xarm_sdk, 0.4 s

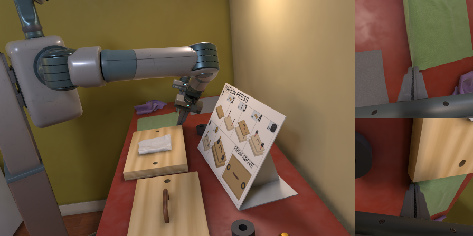R 582 -14 26, -15 53 -84, -77 47 43, 2. L 709 189 24, -38 7 -92, -80 48 36, 2. Base. Camera -73 -1126 565, 47 80 -36, 83 -54 -14
right.set_servo_cartesian([582.4, -13.8, 26.2, 152.8, 19.8, -131.1])
right.set_gripper_position(12)
left.set_servo_cartesian([709.2, 188.7, 23.6, 158.4, -7.5, -118.3])
left.set_gripper_position(12)
base.move(0.0, 0.0, 0.0)

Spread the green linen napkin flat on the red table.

right.set_servo_cartesian([583.4, -21.8, 24.8, 150.3, 17.1, -130.6])
right.set_gripper_position(0)
left.set_servo_cartesian([712.9, 194.7, 24.3, 160.1, -5.6, -119.1])
left.set_gripper_position(0)
base.move(-0.1, -0.1, 0.0)
